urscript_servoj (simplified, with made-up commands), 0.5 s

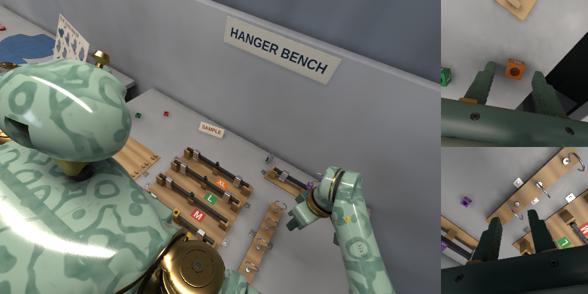R joints 80 84 -52 123 -131 134 109, 375 -399 212, 0 0 -100, -87 50 0, 36. L joints 99 76 -108 83 116 -84 52, 464 531 24, 0 0 -100, -36 93 0, 50. Torso joints 266. Base. Camera 49 -261 751, 59 26 -76, 54 -83 14
right: servoj([1.4039, 1.4742, -0.9115, 2.1434, -2.2949, 2.3418, 1.9027])
right: rq_move(171)
left: servoj([1.7301, 1.3194, -1.8859, 1.4515, 2.0298, -1.4591, 0.9124])
left: rq_move(139)
set_torso([0.266])
set_base([0.000, 0.000, 0.0000])

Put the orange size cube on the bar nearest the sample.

left: servoj([1.6959, 1.3069, -1.8892, 1.4365, 2.0117, -1.4112, 0.8918])
